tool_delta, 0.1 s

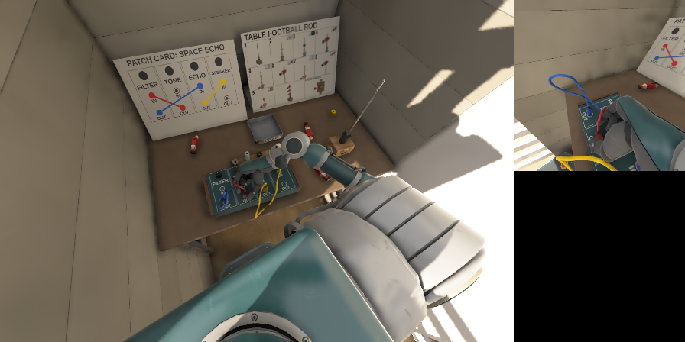R -39 568 212, -24 77 -59, -93 -1 36, 14, tips 15 27 124, 15 68 125, 6 44 74, -10 41 64, -22 39 60. Head -30 63. Camera 1396, 0 89 45, 100 0 0

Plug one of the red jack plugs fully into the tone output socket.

R500501479500500500501t500500500i500500500m500500500r500500501l500500502
